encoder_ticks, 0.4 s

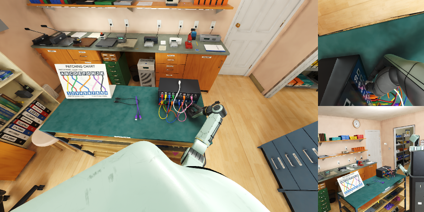R joints -21 26 81 49 -98 119, 554 412 915, -16 98 -9, -16 -12 -98, 0, tips 19 43 149, 22 69 150, 9 54 76, -13 52 68. Torso joints 633. Base. Head 59 52. Camera 69 64 1606, 32 53 -79, 86 -51 0
1806,2342,2968,2605,930,3401,0,19,43,149,22,69,150,9,54,76,-13,52,68,633,0,0,2048,2719,2639

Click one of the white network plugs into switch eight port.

1803,2345,2962,2606,939,3399,0,20,58,143,25,52,144,8,54,76,-13,52,68,633,0,0,2048,2719,2639
